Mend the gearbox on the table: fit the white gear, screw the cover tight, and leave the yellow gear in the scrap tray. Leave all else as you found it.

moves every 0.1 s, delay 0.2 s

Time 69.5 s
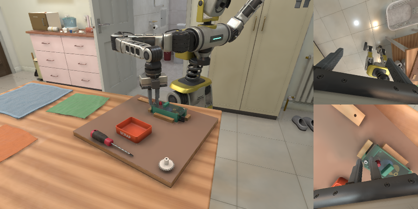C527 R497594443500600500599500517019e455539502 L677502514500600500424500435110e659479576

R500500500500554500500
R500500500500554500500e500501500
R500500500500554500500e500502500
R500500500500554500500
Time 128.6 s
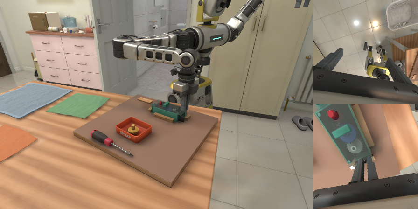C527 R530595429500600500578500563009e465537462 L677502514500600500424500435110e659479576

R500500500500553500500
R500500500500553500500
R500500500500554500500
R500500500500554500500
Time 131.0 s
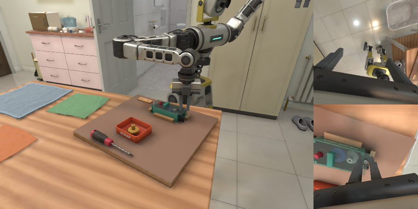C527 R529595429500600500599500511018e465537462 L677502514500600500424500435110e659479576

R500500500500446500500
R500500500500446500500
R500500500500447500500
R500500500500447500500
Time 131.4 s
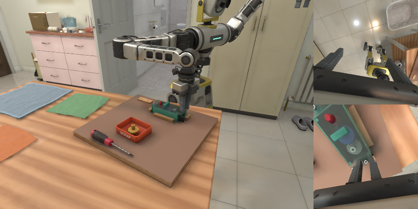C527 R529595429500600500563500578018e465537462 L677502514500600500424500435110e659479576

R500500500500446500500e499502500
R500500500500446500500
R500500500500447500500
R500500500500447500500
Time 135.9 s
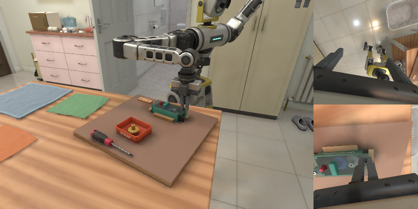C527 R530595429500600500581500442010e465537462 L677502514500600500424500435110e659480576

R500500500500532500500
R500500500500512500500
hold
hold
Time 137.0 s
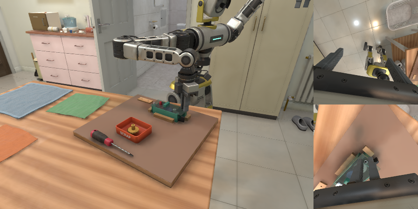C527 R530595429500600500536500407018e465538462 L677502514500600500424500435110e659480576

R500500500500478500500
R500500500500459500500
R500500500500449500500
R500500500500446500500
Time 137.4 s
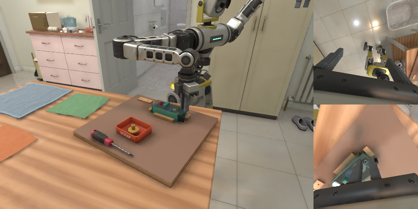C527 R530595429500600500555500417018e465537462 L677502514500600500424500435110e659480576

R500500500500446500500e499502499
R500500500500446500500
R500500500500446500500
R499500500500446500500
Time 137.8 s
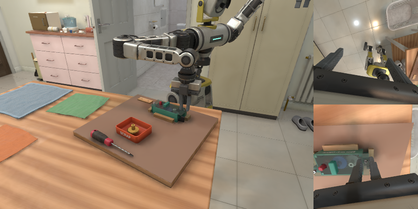C527 R529595429500600500596500471018e465537462 L677502514500600500424500435110e659479576

R500500500500447500500
R500500500500447500500e499503499
R500500500500446500500
R500500500500446500500
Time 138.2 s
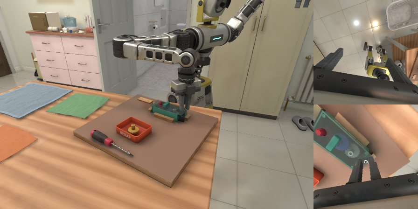C527 R529595429500600500583500555018e465537462 L677502514500600500424500435110e659479576

R500500500500446500500
R500500500500446500500
R500500500500447500500e499502500
R500500500500447500500
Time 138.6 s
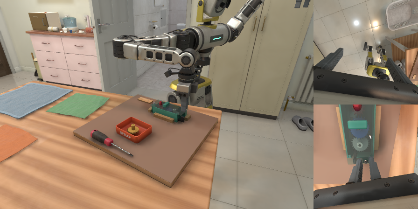C527 R529595429500600500519500598018e465537462 L677502514500600500424500435110e659479576

R500500500500446500500
R500500500500446500500
R500500500500446500500
R500500500500446500500e500501499
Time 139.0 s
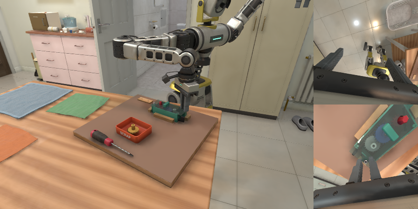C527 R529595429500600500452500588018e465537462 L677502514500600500424500435110e659479576

R500500500500446500500
R500500500500447500500
R500500500500447500500
R500500500500450500500e500503499
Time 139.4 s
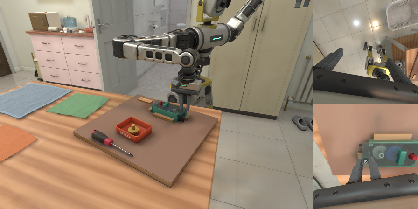C527 R529595429500600500404500527018e465537462 L677502514500600500424500435110e659479576

R500500500500468500500
R500500500500488500500
hold
hold
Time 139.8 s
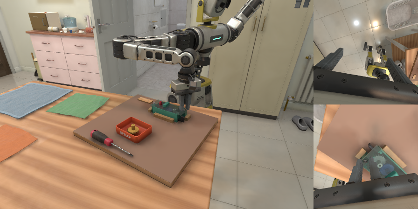C527 R529595429501600500407500463018e465538462 L677502514500600500424500435110e659479576

R500500500500500500482
hold
hold
R500501500
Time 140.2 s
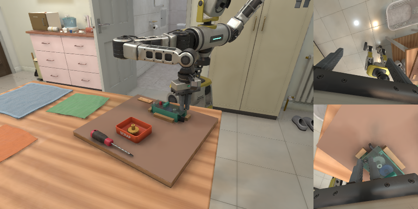C527 R529595429500600500408500461009e465538462 L677502514500600500424500435110e659479576

R500501500500504500500
R500501500500522500500
R500501500501542500500
R500501500501552500500
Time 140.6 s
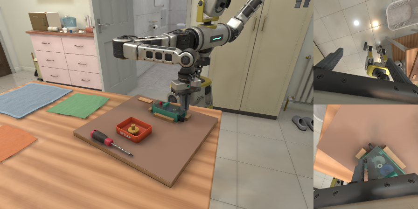C527 R529595429500600500406500466009e465537462 L677502514500600500424500435110e659479576

R500501500500554500500
R500501500500554500500e500501499
R500501500500554500500
R500501500500554500500
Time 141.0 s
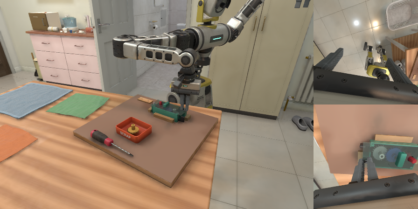C527 R530595429500600500412500548009e465537462 L677502514500600500424500435110e659479576

R500501500500554500500
R500501500500554500500e499503499
R500501500500554500500
R500501500500554500500
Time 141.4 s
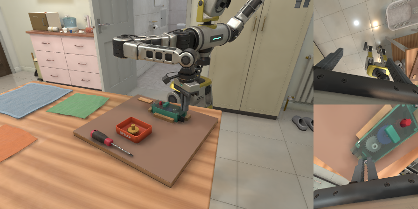C527 R530595429500600500463500593009e465537462 L677502514500600500424500435110e659479576

R500501500500554500500
R500501500500554500500
R500501500500555500500e499502500
R500501500500555500500
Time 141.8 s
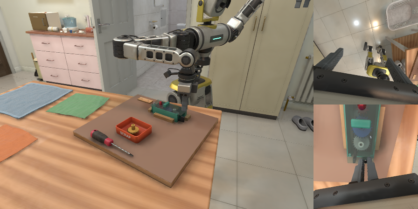C527 R530595429500600500549500587009e465537461 L677502514500600500424500435110e659479576

R500501500500555500500
R500501500500554500500
R500501500500554500500
R500501500500555500500e499502500
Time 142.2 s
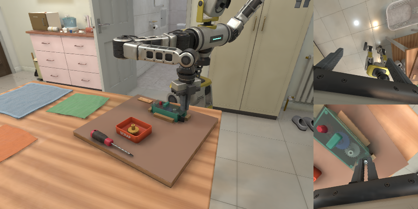C527 R529595429500600500596500527009e465537462 L677502514500600500424500435110e659480576

R500501500500555500500
R500501500500555500500
R500501500500555500500
R500501500500555500500
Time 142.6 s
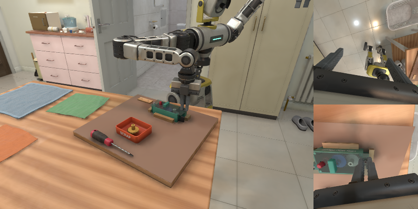C527 R529595429500600500591500459009e465537462 L677502514500600500424500435110e659480576

R500501500500551500500e500502499
R500501500500533500500
hold
hold
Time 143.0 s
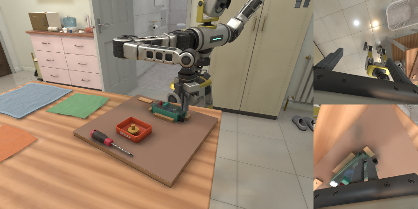C527 R530595429500600500537500407009e465537462 L677502514500600500424500435110e659480576

hold
R500501500500500500512
hold
hold
hold
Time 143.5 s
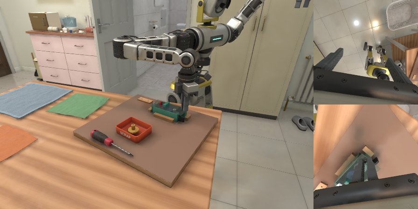C527 R530595429500600500535500406011e465537462 L677502514500600500424500435110e659480576

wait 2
R499501501500500500497
hold
R500501500500489500500
R500501500501470500500
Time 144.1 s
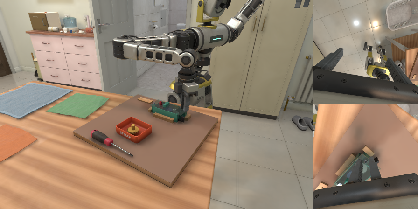C527 R529595430500600500534500406018e465537462 L677502514500600500424500435110e659480576

R499501499500457500500
R500501499500453500500
R501501499500452500500
R501500500500451500500e499502499
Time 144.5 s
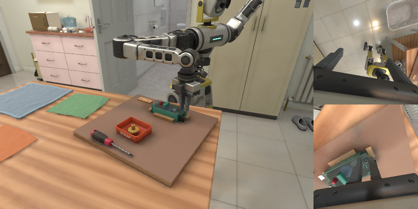C527 R529595430500600500577500436018e465537462 L677502514500600500424500435110e659480576

R500500501500462500500
R500500500500481500500
hold
R500500500
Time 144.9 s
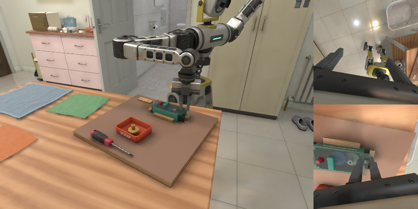C527 R529595430500600500598500482018e465537461 L677502514500600500424500435110e659479576

hold
R500500500500500500482
R500501500
hold
hold
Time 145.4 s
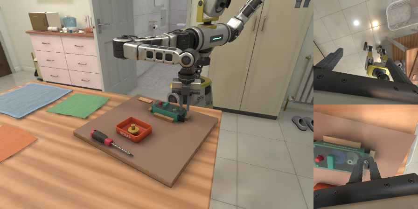C527 R530595429500600500599500484009e465537461 L677502514500600500424500435110e659479576

R499501500500511500500
R499501500500529500500
R500502500500543500500
R500502500500548500500e499502499
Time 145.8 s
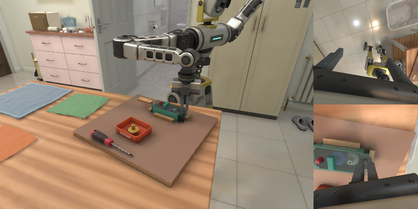C527 R529595430500600500594500466009e465537462 L677502514500600500424500435110e659479576

R500502500500548500500
R500502500500548500500
R500502500500538500500
R500502500500520500500
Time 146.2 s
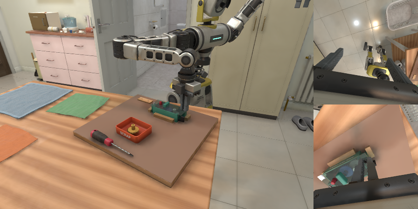C527 R529595429500600500551500414009e465537462 L677502514500600500424500435110e659479576

hold
hold
R500500500
hold
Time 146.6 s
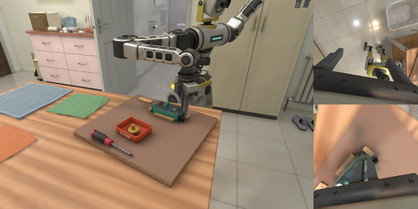C527 R529595429500600500535500406009e465537462 L677502514500600500424500435110e659479576

hold
hold
R500500500500500500512
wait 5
R500495500500479500500
R500489500500457500500
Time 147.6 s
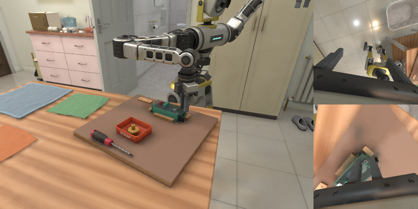C527 R529595429500600500535500406021e465537462 L677502514500600500424500435110e659479576

R499486501500448500500
R497487501500447500500
R494491502500447500500e497503505
R492494504500447500500
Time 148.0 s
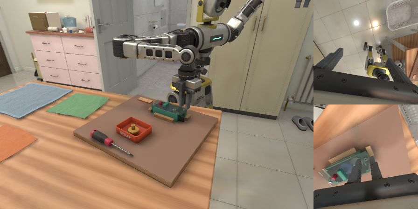C527 R529591429500600500575500434021e465537462 L677502514500600500424500435110e659479576

R489496505500447500500
R487498505500447501500
R486500506500447500500e492502516
R485501506500447500500e492503518
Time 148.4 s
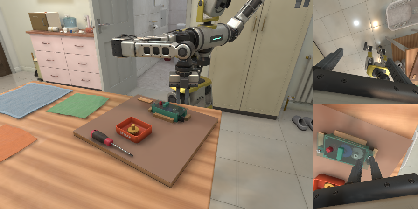C527 R525588431500600500599500516021e462537467 L677502514500600500424500435110e659479576

R484501506500447500500e492502519
R484501507500447500500e494501519
R484501507500447500500e494502519
R484501507500447500500e494501519
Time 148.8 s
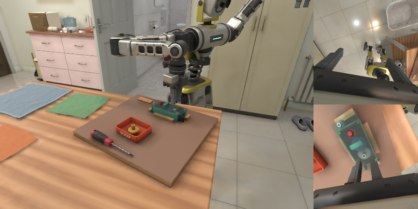C527 R519588434500600500559500581021e459538476 L677502514500600500424500435110e659479576

R484501506500447500500e495500519
R485502506500447500500e496501519
R485502507500447501500e496502519
R484501507500447501500e497501518
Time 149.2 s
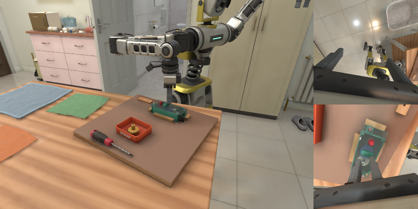C527 R512589437501600500486500599021e456538484 L677502514500600500424500435110e659479576

R484501506500447500500e497502520
R484501506500447500500e497502521
R484501507500447500500e499502519
R484501507500447500500e500502518
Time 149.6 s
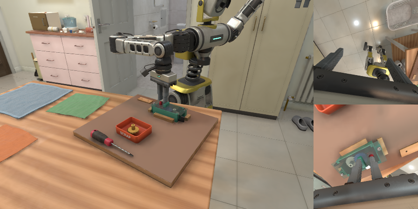C527 R506589439500600500427500568021e455539491 L677502514500600500424500435110e659479576

R484502506500447500500e500501517
R486501506500451501500e500501515
R491500504500469501500
R497500501500488500500
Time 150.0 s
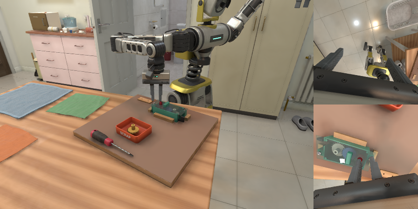C527 R499590442501600500400501497021e455540499 L677502514500600500424500435110e659479576

hold
hold
R501506501500498500500
R501511502500495500500
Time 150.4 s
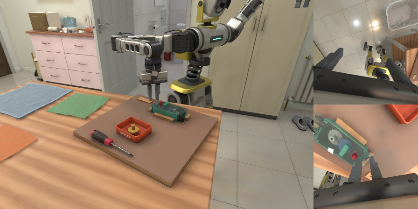C527 R497590443500600500405500470021e455540502 L677502514500600500424500435110e659480576

R500511501
R500509500500498500500
R500505500
hold
